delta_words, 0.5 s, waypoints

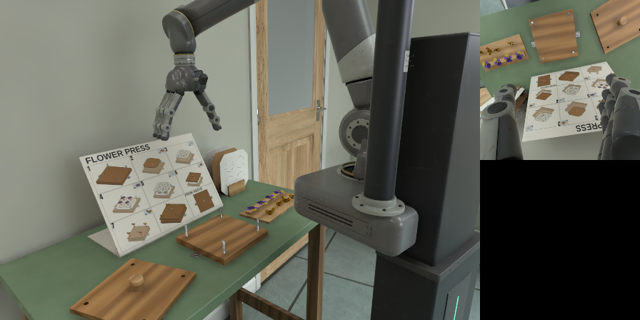R -153 150 911, 0 100 0, -81 0 -58, 152, tips 0 -92 176, 30 90 178, 0 90 178, -30 90 178. Base. Camera 1279, -1 27 96, 100 3 0

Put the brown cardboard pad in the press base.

R right 5 down 4 away 19 cw 4 close 19t500513499i500486499m500486499r500486499
